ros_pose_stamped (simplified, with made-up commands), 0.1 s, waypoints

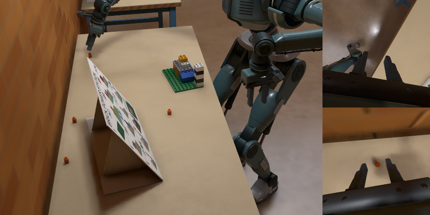R 541 -551 63, 40 -15 -91, -35 -94 0, 44. L 372 379 167, 0 0 -100, 95 -31 0, 39. Base. Camera 1271 1176 977, -45 -69 -58, -82 57 -4
right_pose: {position: {x: 0.5406, y: -0.5508, z: 0.0632}, orientation: {x: 0.960, y: -0.176, z: 0.214, w: 0.040}}
right_gripper: {position: 0.0445}
left_pose: {position: {x: 0.3716, y: 0.3792, z: 0.1674}, orientation: {x: -0.809, y: -0.588, z: 0.002, w: 0.001}}
left_gripper: {position: 0.0395}
base: {forward: 0.0000, left: 0.0000, turn_left: 0.000}

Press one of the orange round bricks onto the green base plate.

right_pose: {position: {x: 0.5403, y: -0.5508, z: 0.0601}, orientation: {x: 0.960, y: -0.176, z: 0.215, w: 0.040}}
left_pose: {position: {x: 0.3715, y: 0.3793, z: 0.1674}, orientation: {x: -0.811, y: -0.586, z: 0.003, w: 0.001}}
base: {forward: -0.0006, left: 0.0000, turn_left: 0.000}
